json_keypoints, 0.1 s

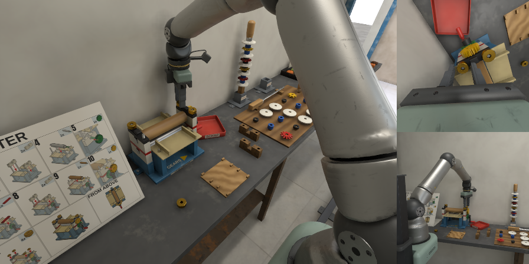R 629 -146 175, 0 0 -100, -92 40 0, 37. Base. Camera 111 284 569, 55 -56 -62, -70 -72 2
{"arm": {"points": [629.4, -145.5, 295.3, 655.3, -156.9, 175.3, 603.3, -134.3, 175.3]}, "base": [0.0, 0.0, 0.000]}

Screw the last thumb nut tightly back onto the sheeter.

{"arm": {"points": [629.4, -145.5, 300.3, 655.3, -156.9, 180.3, 603.3, -134.3, 180.3]}, "base": [0.0, 0.1, 0.000]}
